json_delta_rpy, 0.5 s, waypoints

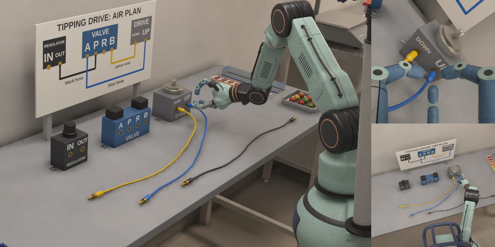R 482 -441 938, 90 -23 -38, -13 -96 26, 30, tips 0 -24 133, 19 12 133, -20 11 132. Base. Camera 76 1590 1769, 19 -89 -41, -96 -25 9

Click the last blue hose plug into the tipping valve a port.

{"arm": {"position": {"x": -2.0, "y": 182.2, "z": 18.9}, "rotation": {"roll": 0.4, "pitch": 12.0, "yaw": 31.8}, "thumb": {"thumb_x": 0.0, "thumb_y": 1.0, "thumb_z": 0.1}, "index": {"index_x": 0.2, "index_y": 0.0, "index_z": 0.0}, "middle": {"middle_x": -0.2, "middle_y": 0.0, "middle_z": -0.1}}, "base": {"forward": 0.1, "left": 0.0, "turn_left": 0.0}}
